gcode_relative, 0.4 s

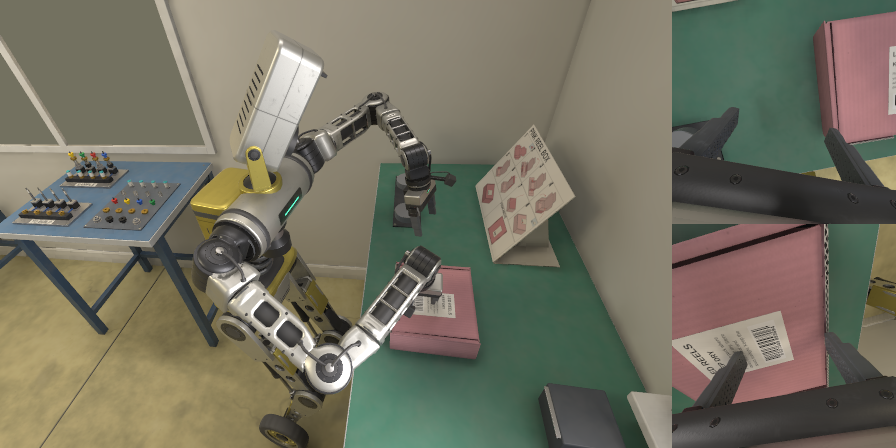R 417 16 87, -10 30 -95, -98 -17 5, 91. L 404 240 163, 22 -4 -97, -20 -98 -1, 100. Base. Camera 491 -593 858, -31 70 -64, 93 35 -8

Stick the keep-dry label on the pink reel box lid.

T1 G91 G1 X-32.3 Y-5.7 Z3.3 A0.0 B0.0 C0.0 S90.3
